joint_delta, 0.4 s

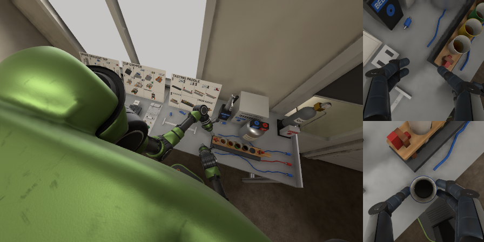R joints -47 -17 94 -11 -30 157, 371 -11 60, 42 -17 -89, -38 -92 0, 49, tips 0 -33 146, 12 33 147, -12 32 146. L joints -7 4 84 46 -94 46, 511 52 126, 32 -30 -90, -67 -74 0, 57, tips 0 37 145, 12 -36 146, -12 -37 147. Torso joints 785. Base. Camera 84 36 990, 37 26 -89, 57 -82 0

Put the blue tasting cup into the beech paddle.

R500500500501500499478t500505500i500496500m500494500 L500500500500500500501t500500500i500500500m500500500 B500500500
